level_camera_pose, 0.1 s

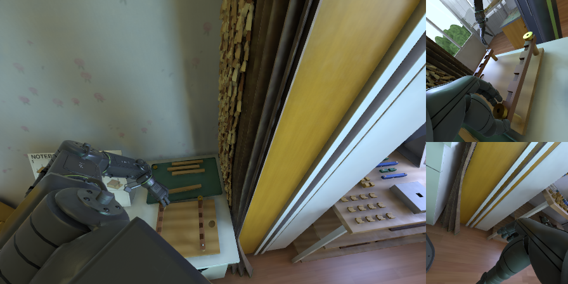R 312 862 -94, -3 100 -9, 31 10 94, 81, tips 13 -10 103, 18 89 104, 3 90 105, -11 90 102, -24 88 86. L -243 758 366, 0 100 0, -86 0 51, 31, tips 12 -17 104, 20 -61 105, 5 -61 105, -8 -34 53, -18 -33 49. Base. Head 35 45. Camera 1596, 0 70 71, 100 0 0
R578716227497600491531510594081t500500500i500500500m500500500r500500500l500500500 L439689341500600500414500551031t500500500i500500500m500500500r500500500l500500500 B500500500 E500500

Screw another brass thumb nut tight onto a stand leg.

L439689342500600500400500493031i500501500r500500501l501500501 E499500
